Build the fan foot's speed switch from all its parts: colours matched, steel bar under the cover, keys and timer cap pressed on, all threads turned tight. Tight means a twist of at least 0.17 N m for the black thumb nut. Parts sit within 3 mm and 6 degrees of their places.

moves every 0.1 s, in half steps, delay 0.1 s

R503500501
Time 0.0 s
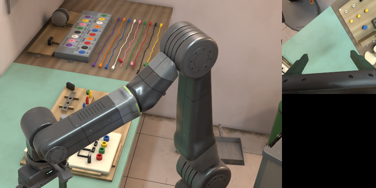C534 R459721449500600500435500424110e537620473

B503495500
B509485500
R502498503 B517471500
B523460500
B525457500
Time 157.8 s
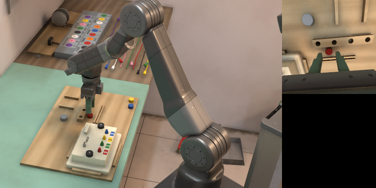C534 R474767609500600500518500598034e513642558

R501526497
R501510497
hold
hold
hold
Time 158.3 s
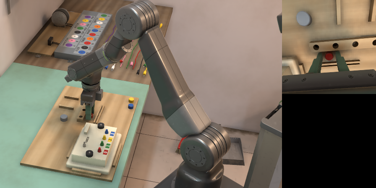C534 R474773608500600500518500598034e511645560

R502498499500500500466
hold
hold
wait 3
R500486500
R502466499
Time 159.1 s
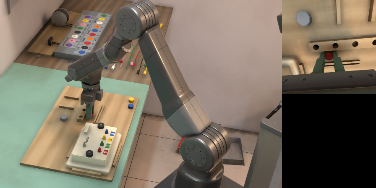C534 R474773608500600500518500598021e511645560

R503440489501496502500
R507420471501486502500
R513420445500466500500
R517440420499442498500
R519462402499428498500
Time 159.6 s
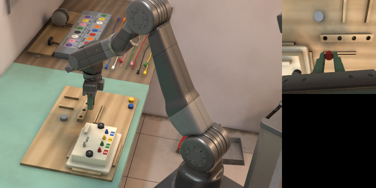C534 R475757602499600500505500600021e519635551

R521476394500424500500
R523482393500422500500
R523484393500422500500
R523484393498422501500
R523484393497422499500
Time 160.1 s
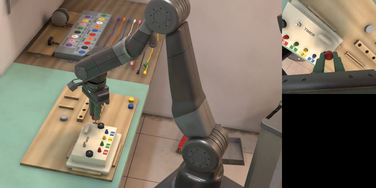C534 R481750574500600501438499578021e531625533

R521490394499424498500
R520500397500428500500
R518514417498446501500
R512528448497472499500
R505528476497488499500
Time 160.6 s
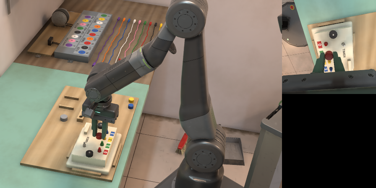C534 R487749547500600501403499523021e541620520

hold
R500502500
hold
hold
R501506502
R501512502
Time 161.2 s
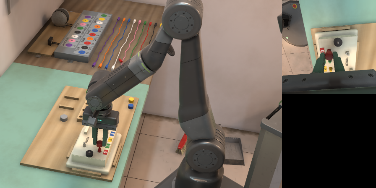C534 R487753544500600500402500518021e537621520

R500514500
R502516499
R502514499
R501510502
hold
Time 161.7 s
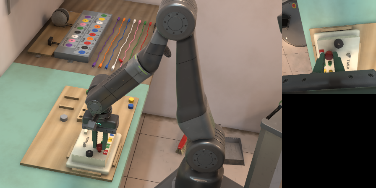C534 R487757544500600500402500518021e534622520

hold
R502500499
hold
hold
R502504499
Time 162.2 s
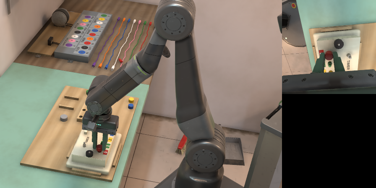C534 R487758544500600500402500518021e533622521

R502508499
R501510502
R501510502
hold
hold
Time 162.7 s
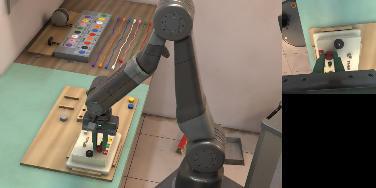C534 R487758544500600500402500518021e532623521

R502504499
R502500499
hold
hold
hold
R500500500500500500512
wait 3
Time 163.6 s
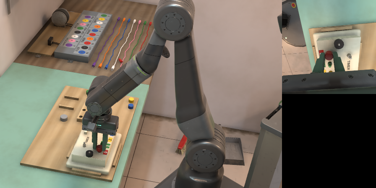C534 R487758544500600500402500518033e533623521

R502496499
R502476499
R501454502
R500438516
R495438537
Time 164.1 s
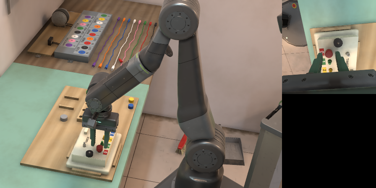C534 R487753544500600500402500518033e538621520

R491462569
R485492596
R483512608
R484520610
R485524609
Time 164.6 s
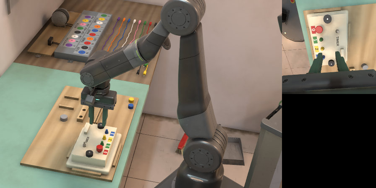C534 R484746564500600499402500518033e537622527

R484526607
R483524608
R483524608
R484524607
R484524607
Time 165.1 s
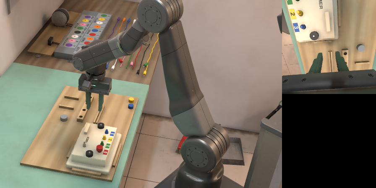C534 R479752594500600499402500518033e524630545

R484522607
R484522607
R484522607
R483522606
R483522606
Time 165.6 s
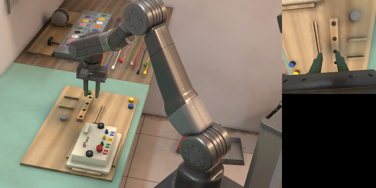C534 R474759624500600499402500518033e516644564

R485522600
R489518579
R493510552
R496502525
hold
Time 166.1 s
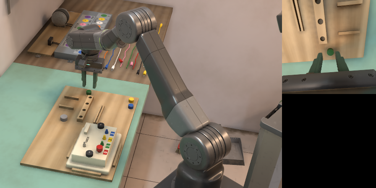C534 R470764648500600499402500518033e511659579

hold
hold
hold
hold
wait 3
R500518496
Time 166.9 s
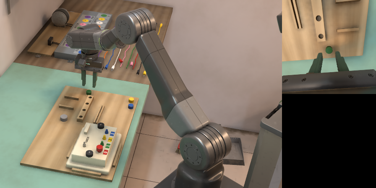C534 R469764649500600500402500518033e510660579

R500536496
R501540497
R501532497
R501518497
hold
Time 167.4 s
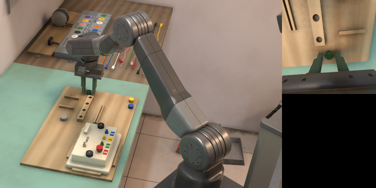C534 R469773648500600500402500518033e508664581

R502498499
hold
hold
hold
R501498497500500500467
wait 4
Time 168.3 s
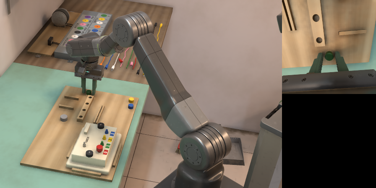C534 R469773648500600500402500518022e508664581

hold
R501486497
R501464497
R505446476
R512438443
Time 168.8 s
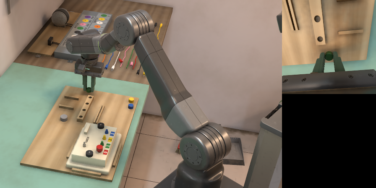C534 R470767646500600500402500518021e510659578

R518444412
R520460397
R520476393
R522480392
R523482389
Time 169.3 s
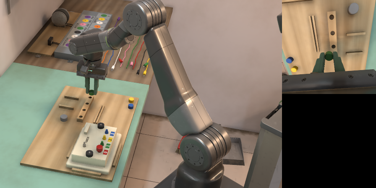C534 R474757623500600500402500518021e516644564

R523480389
R521480390
R522482392
R522482392
R522480392
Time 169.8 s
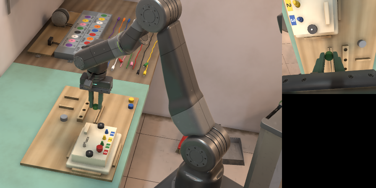C534 R480752593500600500402500518021e525630545

R521480390
R521482390
R522488392
R523496393
R518512412
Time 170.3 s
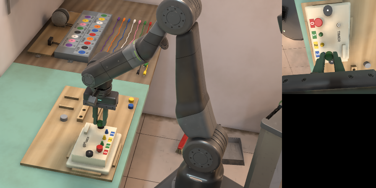C534 R486748563500600500402500518021e536622528

R511528446
R505528476
R502514492
hold
hold
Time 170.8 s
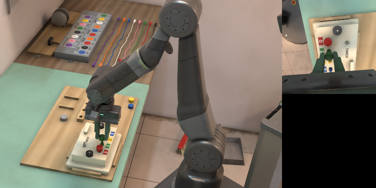C534 R489753552500600500402500518021e537621523

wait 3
R501500502
hold
R501500502
hold
hold
R502504499
R503510501
R503516501
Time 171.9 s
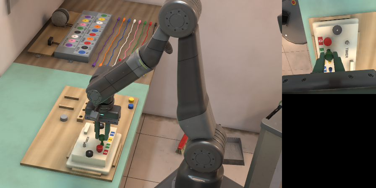C534 R489754552500600500402500518021e536622524

R502516499
R502514499
R502510499
hold
hold
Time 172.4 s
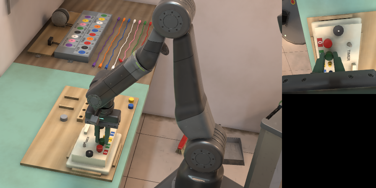C534 R489758552500600500402500518021e533623524

hold
R500504500
R501510502
R503510501
R502510499
hold
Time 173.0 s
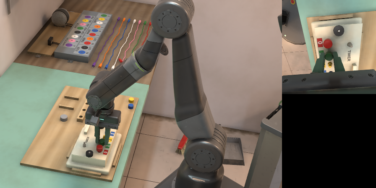C534 R489758552500600500402500518021e532623525

hold
R500506500
R500502500
hold
hold
R502502499501500502512
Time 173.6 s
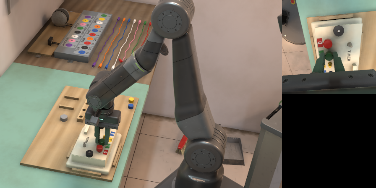C534 R489758552500600500402500518021e532623524

hold
hold
hold
R501486502
R501462502
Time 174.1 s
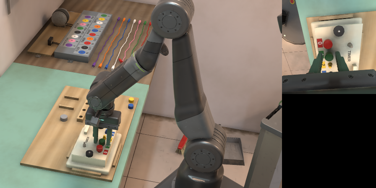C534 R489758552500600500402500518033e532623524

R502446503
R505440509
R511454533
R521480566
R528506592
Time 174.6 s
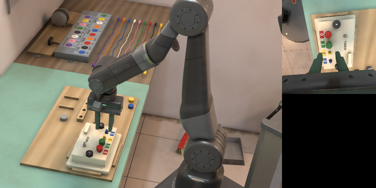C534 R490746558499600500402499518033e543619523

R532518603
R533524605
R533526605
R533528605
R533528605
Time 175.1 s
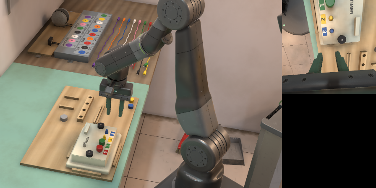C534 R499751586499600500402499518033e538623536

R532526606
R532526606
R533528605
R533528605
R532526603
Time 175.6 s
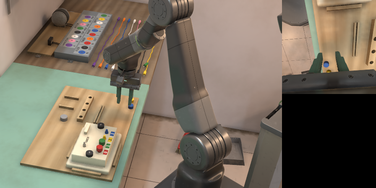C534 R508759618499600500402499518033e533633560

R531524602
R529520589
R523516565
R513508536
R505502513
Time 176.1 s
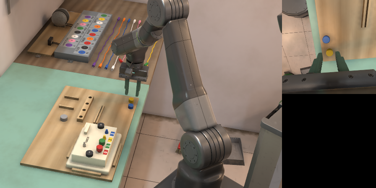C534 R514764638499600500402500518033e533641574

hold
R499498498
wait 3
R500498496
hold
hold
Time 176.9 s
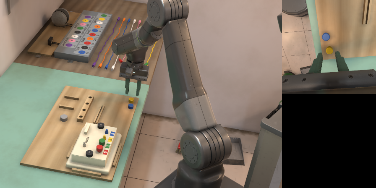C534 R514765639500600500402500518033e533642575

hold
R499516498
R497534499
R497540499
R499534498
R501518497
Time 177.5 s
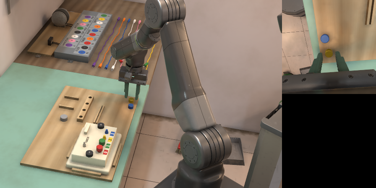C534 R514771639500600500402500518033e531645578

R501506497
hold
hold
R501498497500500500467
hold
hold
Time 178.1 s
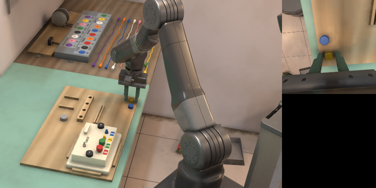C534 R514773639500600500402500518033e531646579

hold
hold
hold
R500494500
R501474497
R500452491
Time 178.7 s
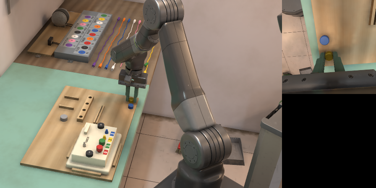C534 R514772639500600500402500518021e531645578

R492432470
R483424445
R476440420
R470462402
R468476397
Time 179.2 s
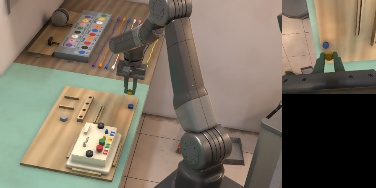C534 R511757629500600501402499518021e534635565

R468480394
R470482393
R468484394
R468484394
R468484394
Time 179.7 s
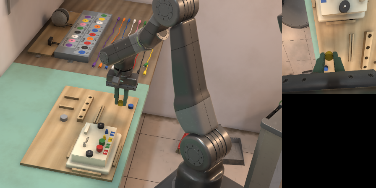C534 R502752600500600501402500518021e536626546

R468482394
R468484394
R468494397
R470506405
R480522431
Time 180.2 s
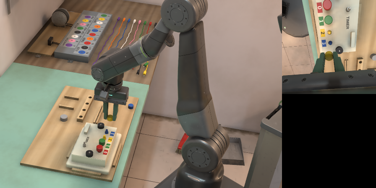C534 R493748571500600501402500518021e540621529

R488532463
R495522487
hold
hold
hold
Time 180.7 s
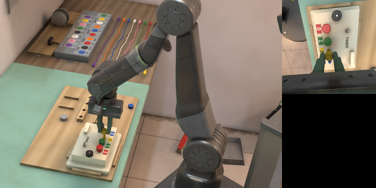C534 R490753561500600500402500518021e536622527

hold
R501500502
hold
R503500501
R503500501
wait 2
R501506497
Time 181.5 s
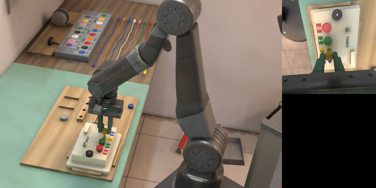C534 R490754561500600500402500518021e536622527

R501514497
R500516500
R500516500
R502514499
R502510499
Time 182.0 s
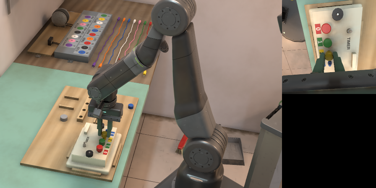C534 R490757561500600500402500518021e533623528

hold
hold
R500506500
R500510500
R502512499
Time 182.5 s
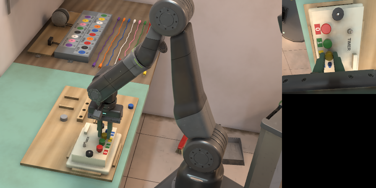C534 R490759561500600500402500518021e532624528

hold
R500512500
hold
R500508500
R503504501
R503502501
hold
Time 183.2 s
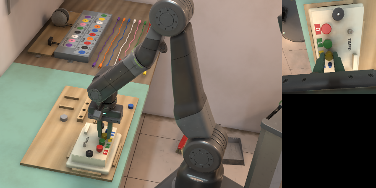C534 R490759561499600500402499518021e532624528

hold
R500502500499502498513
hold
R502502499500500500500
hold
hold
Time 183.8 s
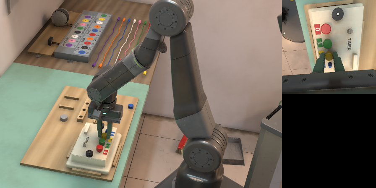C534 R490759561500600500402500518031e532624529

hold
R500486500
R501464502
R508450514
R515450535
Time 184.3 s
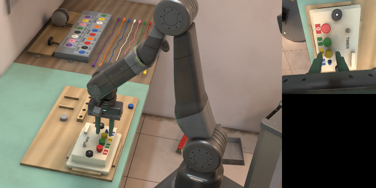C534 R490754561500600500402500518034e534623528

R523468563
R531496588
R536518601
R537528603
R539530602
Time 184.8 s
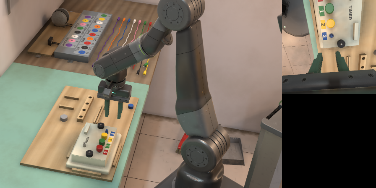C534 R498751582500600499402500518034e538622534

R539530602
R538530600
R536532601
R536532601
R538530600
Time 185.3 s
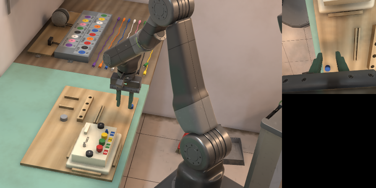C534 R507759611500600499402500518034e534630554

R534524586
R524518564
R513510536
R505504513
hold
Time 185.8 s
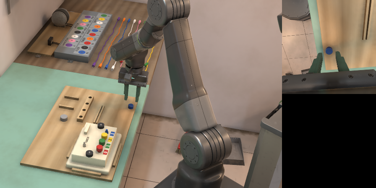C534 R514765629500600499402500518034e533638569

hold
hold
hold
R500498496
hold
hold
